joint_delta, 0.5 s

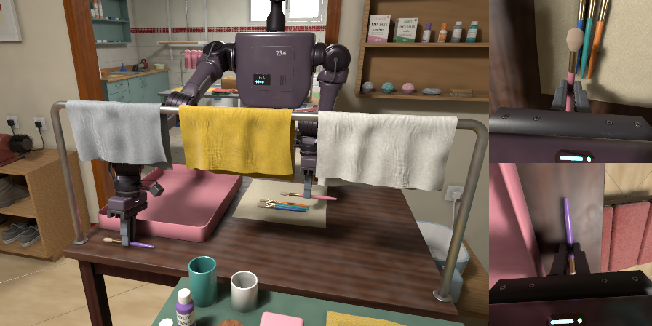R joints 56 10 -8 26 -31 -66 -62, 723 -275 15, 22 0 -97, 97 -1 22, 11. L joints -2 -7 -2 116 -22 -108 -70, 442 169 68, 13 0 -99, -99 2 -13, 10. Torso joints 741. Base. Camera 1380 200 510, -91 -22 -35, -24 97 0

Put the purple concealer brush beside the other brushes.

R501500500498501501499498 L497535368472511529637498
